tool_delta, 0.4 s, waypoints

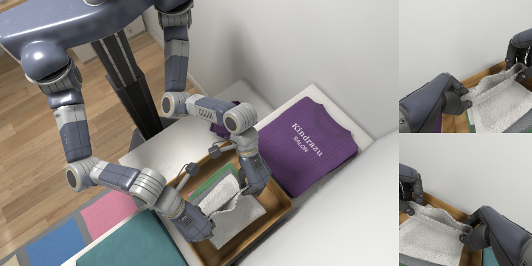R 21 744 24, 30 95 5, 61 -15 -78, 3, tips 14 36 124, 20 54 125, 4 53 124, -13 49 122, -28 50 109. L 135 745 114, -12 96 -27, -60 15 79, 1, tips 16 -37 125, 23 -52 126, 4 -53 126, -13 -47 122, -28 -49 109. Base. Camera 1286, 0 93 37, 100 0 0

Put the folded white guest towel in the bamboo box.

R492481523500500499497t504523491i500487495m500497499r500499500 L495519524501500499499t502474489i497514494m501508496r500500500 B500500500
